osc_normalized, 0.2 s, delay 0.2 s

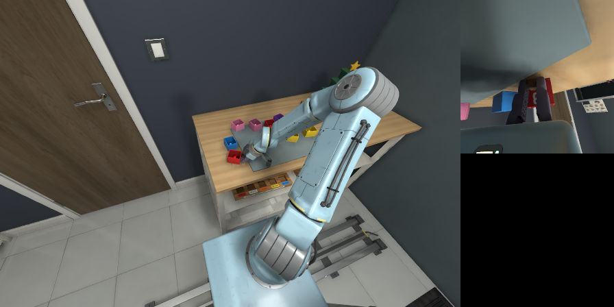R 464 -63 17, 24 42 -87, -86 51 0, 14. Base. Camera 14 160 625, 63 -21 -75, -32 -95 0

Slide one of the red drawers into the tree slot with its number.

[0.000, -0.006, 0.129, -0.019, -0.014, -0.007, 1.00, 0.000, 0.000, 0.000]
